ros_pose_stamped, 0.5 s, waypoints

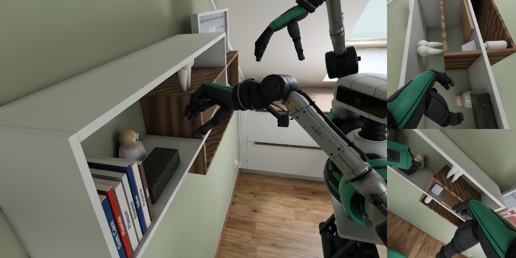R 294 50 218, 0 0 -100, 100 0 0, 96, tips 15 -12 123, 21 106 124, 4 106 125, -13 107 122, -28 104 102. L 478 317 123, 76 32 -57, -50 85 -18, 63, tips 15 -8 124, 24 -86 126, 6 -86 125, -10 -40 66, -22 -39 60. Camera 281 832 391, 32 -83 -46, -94 -31 -9
right_pose: {position: {x: 0.2940, y: 0.0499, z: 0.2183}, orientation: {x: 0.707, y: 0.707, z: 0.001, w: 0.000}}
right_gripper: {position: 0.0960}
right_thumb: {thumb_x: 0.0149, thumb_y: -0.0120, thumb_z: 0.1231}
right_index: {index_x: 0.0211, index_y: 0.1056, index_z: 0.1242}
right_middle: {middle_x: 0.0039, middle_y: 0.1063, middle_z: 0.1253}
right_ring: {ring_x: -0.0126, ring_y: 0.1067, ring_z: 0.1216}
right_little: {little_x: -0.0281, little_y: 0.1043, little_z: 0.1022}
left_pose: {position: {x: 0.4784, y: 0.3174, z: 0.1226}, orientation: {x: -0.272, y: 0.844, z: 0.041, w: 0.461}}
left_gripper: {position: 0.0628}
left_thumb: {thumb_x: 0.0150, thumb_y: -0.0079, thumb_z: 0.1244}
left_index: {index_x: 0.0238, index_y: -0.0856, index_z: 0.1256}
left_middle: {middle_x: 0.0058, middle_y: -0.0858, middle_z: 0.1253}
left_ring: {ring_x: -0.0100, ring_y: -0.0401, ring_z: 0.0661}
left_little: {little_x: -0.0215, little_y: -0.0389, little_z: 0.0597}

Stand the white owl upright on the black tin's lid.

right_pose: {position: {x: 0.2938, y: 0.0497, z: 0.2185}, orientation: {x: 0.707, y: 0.707, z: 0.001, w: 0.000}}
left_pose: {position: {x: 0.6146, y: 0.3417, z: 0.0834}, orientation: {x: -0.074, y: 0.804, z: 0.053, w: 0.588}}
left_gripper: {position: 0.0631}
left_thumb: {thumb_x: 0.0151, thumb_y: -0.0077, thumb_z: 0.1244}
left_index: {index_x: 0.0239, index_y: -0.0854, index_z: 0.1256}
left_middle: {middle_x: 0.0058, middle_y: -0.0860, middle_z: 0.1253}
left_ring: {ring_x: -0.0101, ring_y: -0.0402, ring_z: 0.0667}
left_little: {little_x: -0.0212, little_y: -0.0392, little_z: 0.0601}
